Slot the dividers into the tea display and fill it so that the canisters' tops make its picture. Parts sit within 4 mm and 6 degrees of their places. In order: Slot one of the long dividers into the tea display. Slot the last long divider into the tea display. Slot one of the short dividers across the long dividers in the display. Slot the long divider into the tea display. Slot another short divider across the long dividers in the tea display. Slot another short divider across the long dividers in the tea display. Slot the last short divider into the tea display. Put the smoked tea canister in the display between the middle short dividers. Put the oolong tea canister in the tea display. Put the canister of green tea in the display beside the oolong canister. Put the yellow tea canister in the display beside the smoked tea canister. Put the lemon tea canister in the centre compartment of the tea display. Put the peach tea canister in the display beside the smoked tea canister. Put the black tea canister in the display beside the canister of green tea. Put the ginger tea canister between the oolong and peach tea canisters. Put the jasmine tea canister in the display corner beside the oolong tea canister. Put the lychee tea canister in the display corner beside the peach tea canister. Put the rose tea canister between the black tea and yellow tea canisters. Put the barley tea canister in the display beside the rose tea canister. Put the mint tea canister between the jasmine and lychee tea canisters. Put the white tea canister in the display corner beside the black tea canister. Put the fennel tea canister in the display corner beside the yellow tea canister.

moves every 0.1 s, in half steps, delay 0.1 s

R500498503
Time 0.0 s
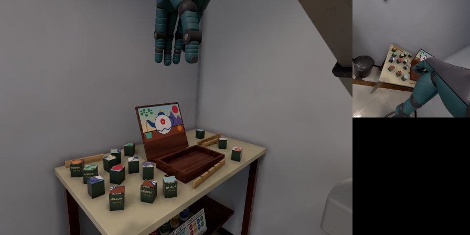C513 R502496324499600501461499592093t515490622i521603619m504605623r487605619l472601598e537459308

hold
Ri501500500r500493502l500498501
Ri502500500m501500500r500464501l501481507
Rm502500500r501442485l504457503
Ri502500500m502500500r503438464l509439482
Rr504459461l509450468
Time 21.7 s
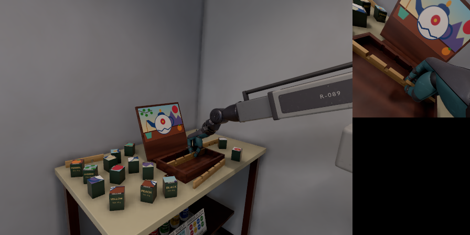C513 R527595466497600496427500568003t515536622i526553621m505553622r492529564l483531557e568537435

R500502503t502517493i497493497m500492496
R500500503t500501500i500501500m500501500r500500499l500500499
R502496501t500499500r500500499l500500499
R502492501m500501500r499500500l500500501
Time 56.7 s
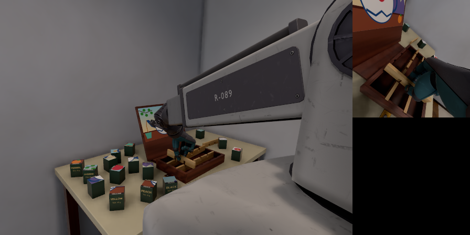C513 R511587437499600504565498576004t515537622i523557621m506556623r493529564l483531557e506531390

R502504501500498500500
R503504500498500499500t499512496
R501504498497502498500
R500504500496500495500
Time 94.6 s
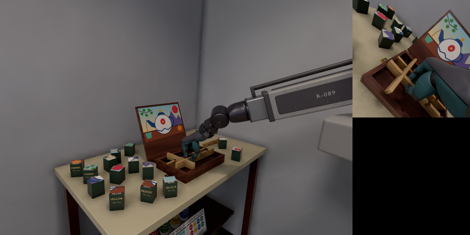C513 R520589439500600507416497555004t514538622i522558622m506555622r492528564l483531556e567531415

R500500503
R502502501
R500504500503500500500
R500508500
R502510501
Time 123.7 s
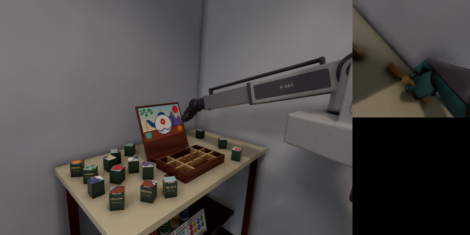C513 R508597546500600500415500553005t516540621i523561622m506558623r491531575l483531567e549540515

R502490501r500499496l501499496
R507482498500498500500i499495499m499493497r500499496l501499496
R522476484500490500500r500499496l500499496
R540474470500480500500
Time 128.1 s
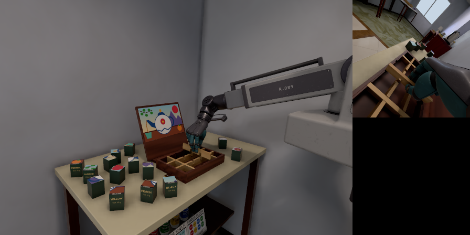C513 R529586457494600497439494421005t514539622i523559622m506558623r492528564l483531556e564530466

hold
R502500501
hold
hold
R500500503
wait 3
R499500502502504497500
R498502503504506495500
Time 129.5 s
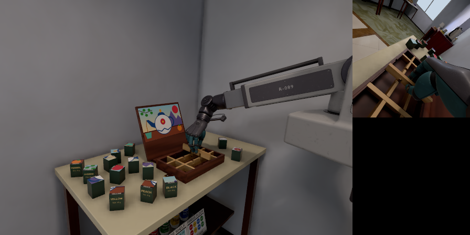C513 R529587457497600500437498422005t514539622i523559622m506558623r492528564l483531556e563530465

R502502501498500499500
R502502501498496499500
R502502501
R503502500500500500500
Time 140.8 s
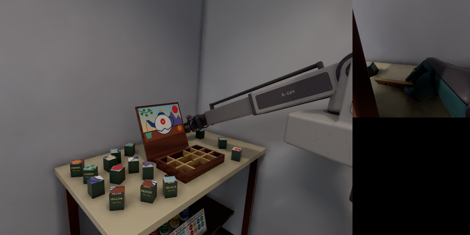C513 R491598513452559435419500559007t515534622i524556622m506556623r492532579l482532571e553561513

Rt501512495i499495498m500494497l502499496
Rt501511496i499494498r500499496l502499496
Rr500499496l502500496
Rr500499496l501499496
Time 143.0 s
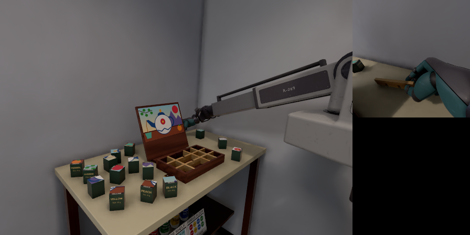C513 R509592536457569442419500559005t516536621i524556621m507556623r493528564l483531557e565552530

R533518542
R528518539
R526516532
R522510527501500498500
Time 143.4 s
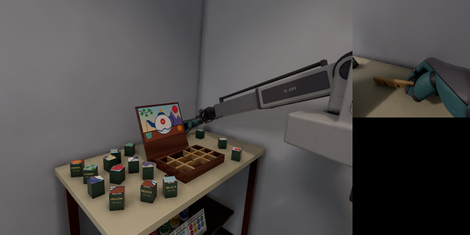C513 R515596545457569442419500559005t516536621i524556621m507556623r493528564l483531557e571555538

R516506522
R511502516
hold
R504500505
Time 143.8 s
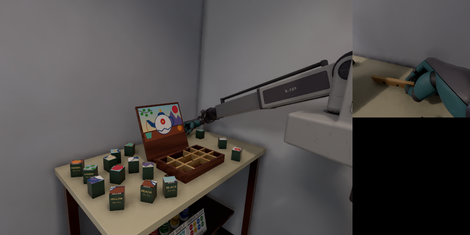C513 R519597549458570442419500559005t515536621i524556621m507556623r493528564l483531557e573557543

hold
hold
hold
Rt501505498i499497499m500497498r500500499
Rt501500500i500501500m500500499r500500499l499500500
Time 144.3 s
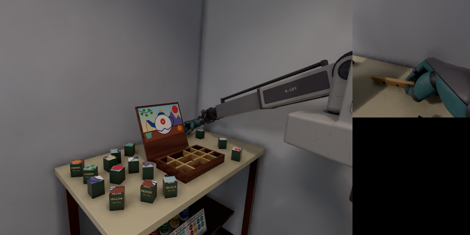C513 R519597550458570442419500559005t515536621i524556621m507556623r493528564l483531557e574557543

Rt500499500m500501500r499500500l499500500
Rr499500500l501500500
Rt500499500i500501500m500501500r500500501l501500500
Rt500499500m500501500r501500500
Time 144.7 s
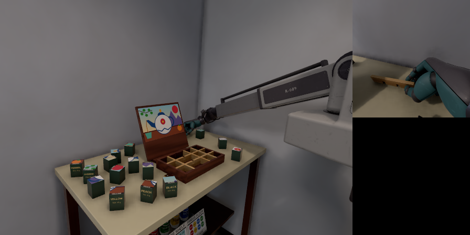C513 R519597550458570442419500559008t516535622i524557621m507558623r492528564l483531556e574557543

Rt500497500i500503500m500503500
hold
Ri500505501m500505500r499500503l500499505
Ri500505501m500505500r499502509l499500509
R503500500t500499500l499500507
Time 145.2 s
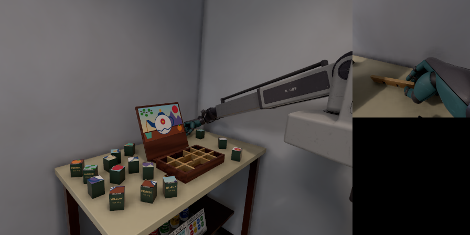C513 R519597550458570442419500559014t515532622i524561622m507561623r493528565l483530557e574557543

R504500498r499501505l500502509
Ri500500501r499502505l500502507
R503498500r499501503
Rr500501503l500501502
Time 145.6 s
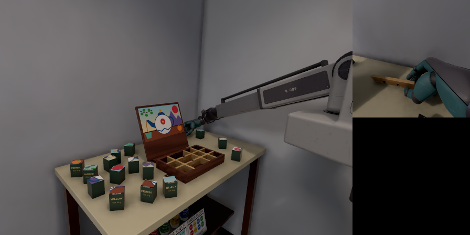C513 R520598549458570442419500559018t515531621i524564623m507565623r492530575l482531567e574557543

Rl500501502
hold
R502494501t500496501i500504500m499503500
R502480501t500493501i500508500m499506500
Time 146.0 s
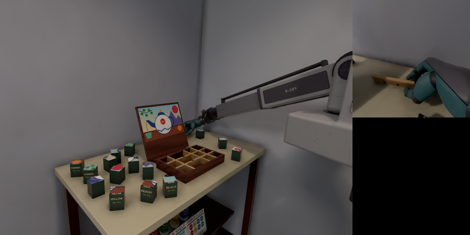C513 R520597549458570442419500559018t515531622i524564623m507565623r492531578l482532570e574557543

R497468498504500498500t500493500i500508500
R493460490509500494500i500505500
R487462480517500488500
R481468476523500482500i500500499
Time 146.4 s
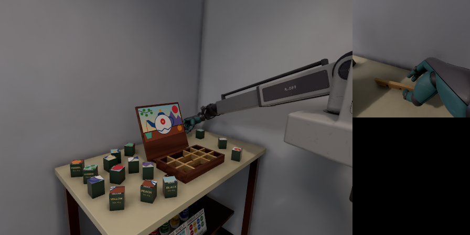C513 R519591548460573445419500559032t515524622i524572624m506571623r492531578l482532570e573551541

R477476470527500480500
R479480472530498480500
R478484469531498478500
R478486469530500477500
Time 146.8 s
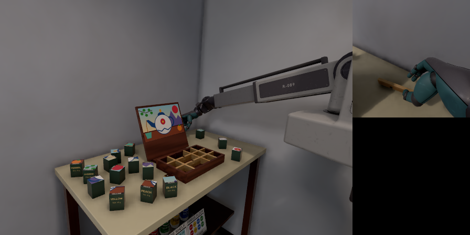C513 R515586543472588461419500558032t515524622i524572623m506571623r492531578l482532570e566539529

R479488472527500480500
R481492476525500484500
R484502481520500487500
R491512488512498491500
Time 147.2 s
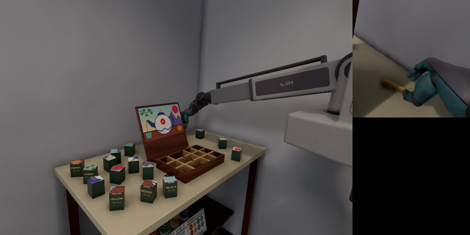C513 R510585537485597479419500558032t515524622i524572623m506571623r492531578l482532570e558532516

R496518495506498495500
R500514500
hold
R502502501
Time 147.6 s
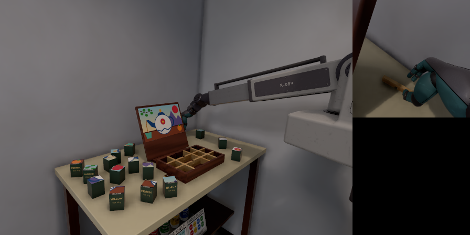C513 R510588536488598483418500558032t515524622i524572623m506571623r492531578l482532570e555533512

hold
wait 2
R502510501t500503500i500497500m500495499
R503520502t500504500i500496500m500494499
R503528502500498500500t500504500i500496500
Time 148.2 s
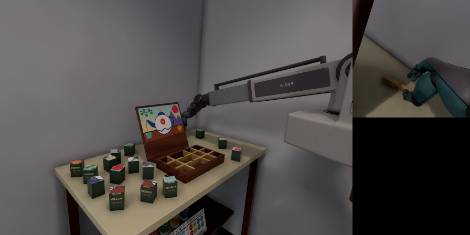C513 R510589536488598483418500558030t515525622i524570623m506569623r492531578l482532570e555534512

R503530502t500504500i500496500m500496500
R502528501t500503500i500496500m500496500
R502524501t500503500i500496500
R502518501t500504500i500496499m500496500
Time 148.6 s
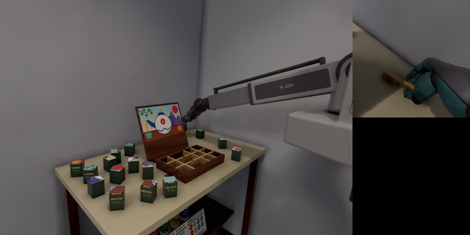C513 R510595537488598483418500557020t515529622i524565623m506563623r492531578l482532570e555539513

R502510501i500495499m500496500
R502504501t500504500m500496500
Rt499504500i500499500m501496500
Rt499504500m501496500
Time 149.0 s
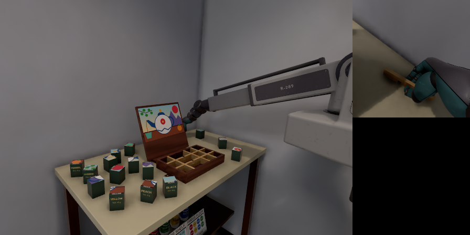C513 R510597537488598483418500557011t516533622i524560622m506558622r492531578l482532570e555542513

Rt500504500i500500501m500496500
Rt500499500m500501500
Ri500499500
Ri500497500m500501500
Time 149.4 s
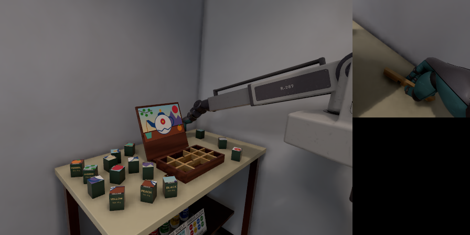C513 R510597537488598483418500557009t515535622i524561622m506557623r492531578l482532570e555542513

Ri500496499
hold
Ri500496499
hold
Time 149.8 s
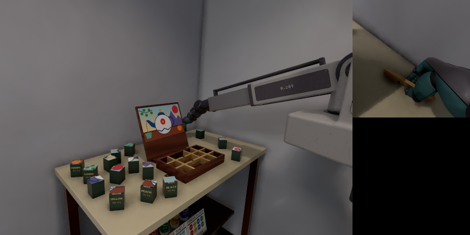C513 R510597537488598483418500557009t515534622i524557622m506558623r492531578l482532570e555542513

Ri500501500
Rt500503499i499500500m500498499
Rt501507498i499498499m500496498r500500498l501500499
Rt501511497i499495499m499494498r500499496l501499496
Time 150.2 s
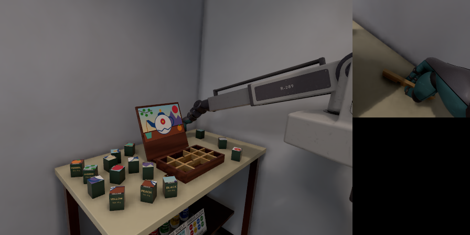C513 R510597537488598483418500557008t515534622i524557622m506557623r492531578l482532570e555542513

Rt501512496i499494498m499494497l502499496
Rr500499496l502499496
Rr500499496l502500496
Rr500499496l501499496
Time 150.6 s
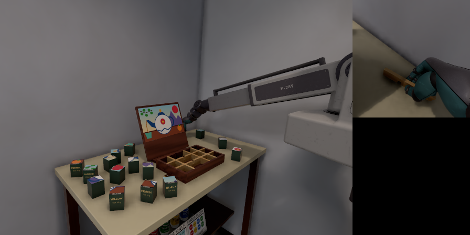C513 R510597537488598483418500557005t515536621i524556621m506556622r492530574l483531565e555542513

Rr500499496l501499496
R500490503r500499496l500499496
R503480500
R516464495503494500500r500499496l500500498
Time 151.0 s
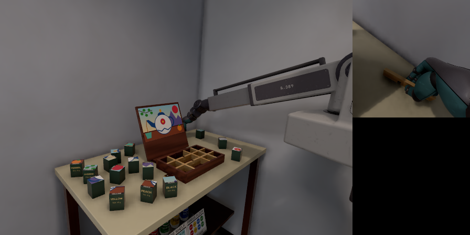C513 R510596537488598483418500557005t515536621i524556621m506556622r492529570l484530560e555541513

R534454491504486498500m500495498r500499496l500501498
R559448484507476498500
R578446476510468497500r500500496
R586450469512464497500
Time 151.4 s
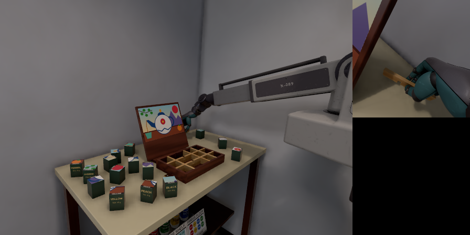C513 R519587534492599486411499547005t515536621i524556621m506556622r492528566l483531557e561533511

R582456467512462497500
R568464456508462499500
R552472444506462499500
R533482432503460500500
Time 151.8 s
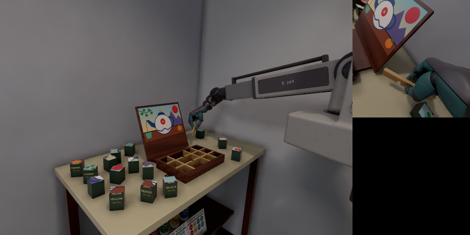C513 R534578525496600493402498522005t515536621i524556621m506556622r492528565l483531557e575525506

R519490424500460500500
R505496414497460500500
R496500409496460499500
R485504404494460498500
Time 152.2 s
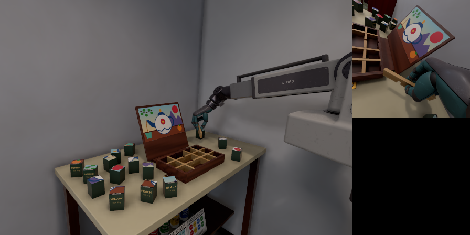C513 R537576509498600493400497494005t515536621i524556621m506556622r492528565l483531557e579522498

R478508399491462498500
R472510397490462497500
R468512396491462496500
R463514395491462496500
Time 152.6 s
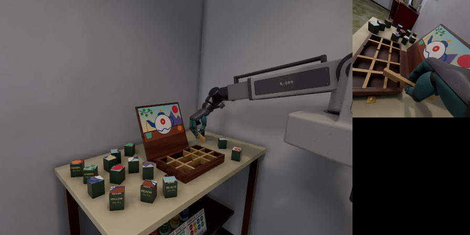C513 R532578487503599488406498467005t515536621i524556621m506556622r492528565l483531557e572523488

R463514395491464496500
R463514395491464496500
R464514398491464496500
R467516408494468495500
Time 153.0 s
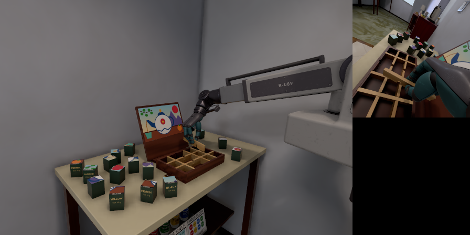C513 R525580465510598485417500444005t515536621i524556621m506556622r492528565l483531557e560526476

R470514417494472495500
R478514436495478496500
R483512452494482498500
R491512476
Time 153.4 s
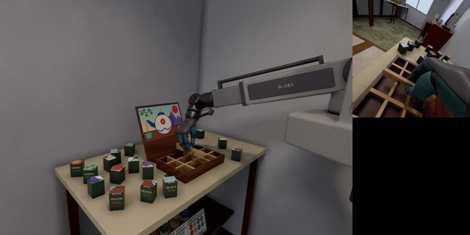C513 R519583449516598484430500429005t515536621i524556621m506556622r492528565l483531557e549528466

R498510493
R502508501500500500500
hold
R500502503
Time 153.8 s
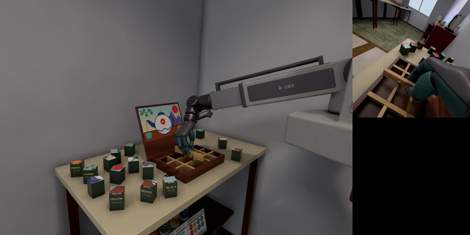C513 R519585447516597484432500427005t515536621i524556621m506556622r492528565l483531557e546531464

hold
hold
R502500501
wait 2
R500502500498504496500
R500504500496506495500
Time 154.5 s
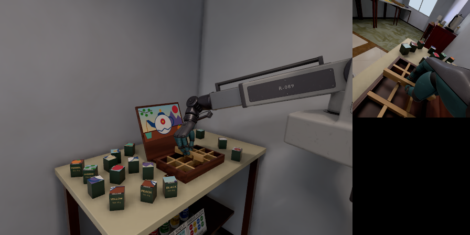C513 R519586447517597484431500427005t515536621i524556621m506556622r492528565l483531557e546531464

R502508501498504496500
R502508501
R500506503
R500502503500498500500
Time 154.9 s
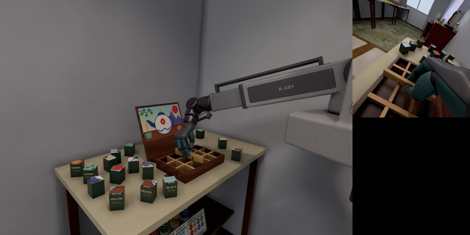C513 R519587447519597482430501429005t515536621i524556621m506556622r492528565l483531557e546533464

R500502503500500500500
R502500501500504500500
R500502503
R499502504502500501500
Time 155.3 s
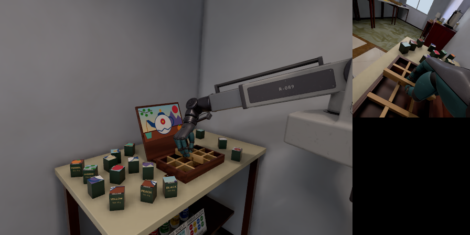C513 R519588447519597482429501430005t515536621i524556621m506556622r492528565l483531557e546533464

R499504504502498504500
R500504503504498505500
R500504500
R498502499503502502500
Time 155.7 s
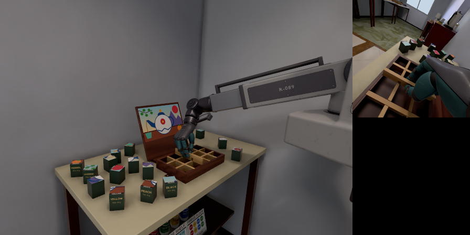C513 R518589447516597484429500429005t515536621i524556621m506556622r492528565l483531557e547533464

R502502501502500501500
R505502504500496503500
R503504502500498503500
R503506500500502500500
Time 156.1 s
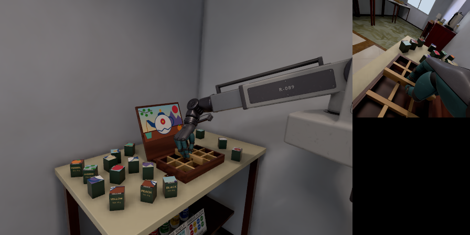C513 R519589447515598485430500428004t515537621i524556621m506556622r492528565l483531557e547533463

R503506500
R502506501
R502506501
Rt500510497i499493498r500501498l501500500
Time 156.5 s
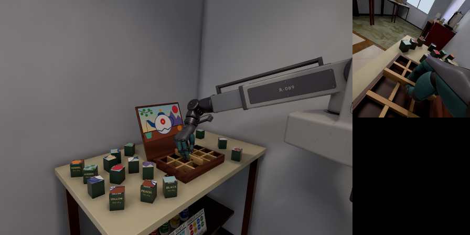C513 R519590447515598485429501429004t515537621i524556621m506556622r492528565l483531557e547534463

hold
hold
R502504504493498502500t501518492i497490496m499491496l500500502
R502508507485498506500t503528486i496485494m499486493
